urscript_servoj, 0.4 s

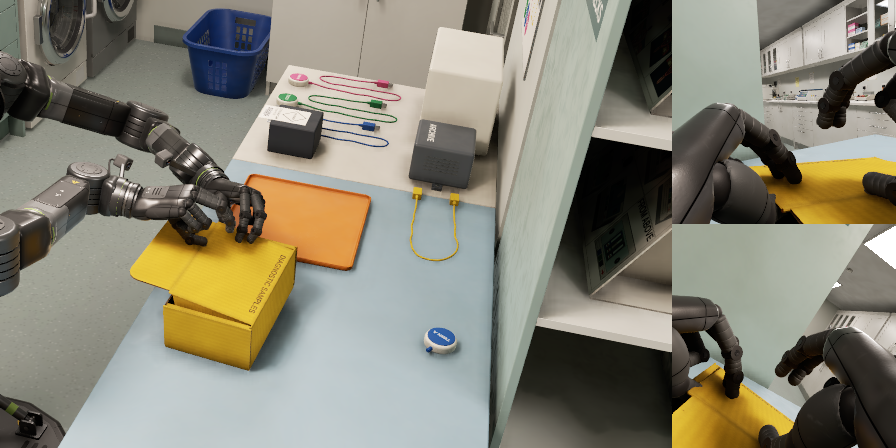R joints 103 27 -101 119 8 -85 104, 562 -14 1017, 70 12 -70, 71 1 71, 47, tips 16 20 122, 24 82 125, 6 83 125, -10 40 66, -22 39 60. L joints 62 41 -59 104 25 -19 75, 600 32 988, 37 -76 -53, -76 7 -64, 3, tips 5 -37 122, 22 -48 121, 7 -62 124, -11 -43 56, -22 -42 51. Torso joints 223. Base. Camera 926 -1276 1853, -11 85 -52, 97 19 12
servoj([1.7966, 0.4666, -1.7569, 2.0797, 0.1446, -1.4759, 1.8092]) # right
rq_move(130) # right
set_thumb([0.016, 0.020, 0.122]) # right
set_index([0.024, 0.082, 0.125]) # right
set_middle([0.006, 0.083, 0.125]) # right
set_ring([-0.010, 0.040, 0.066]) # right
set_little([-0.022, 0.039, 0.060]) # right
servoj([1.0830, 0.7129, -1.0258, 1.8092, 0.4283, -0.3319, 1.3032]) # left
rq_move(247) # left
set_thumb([0.005, -0.037, 0.122]) # left
set_index([0.022, -0.048, 0.121]) # left
set_middle([0.007, -0.062, 0.124]) # left
set_ring([-0.011, -0.043, 0.056]) # left
set_little([-0.022, -0.042, 0.051]) # left
set_torso([0.223])
set_base([0.000, 0.000, 0.0000])

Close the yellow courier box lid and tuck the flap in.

servoj([1.8300, 0.4626, -1.7316, 2.0691, 0.2205, -1.4665, 1.7752]) # right
rq_move(76) # right
set_thumb([0.017, 0.000, 0.121]) # right
set_little([-0.021, 0.039, 0.060]) # right
servoj([1.1729, 0.7361, -1.0961, 1.8222, 0.5268, -0.3884, 1.2940]) # left
rq_move(255) # left
set_thumb([0.019, -0.066, 0.110]) # left
set_index([0.021, -0.044, 0.120]) # left
set_middle([0.005, -0.045, 0.118]) # left
set_ring([-0.010, -0.043, 0.056]) # left
set_little([-0.021, -0.042, 0.052]) # left
set_torso([0.221])
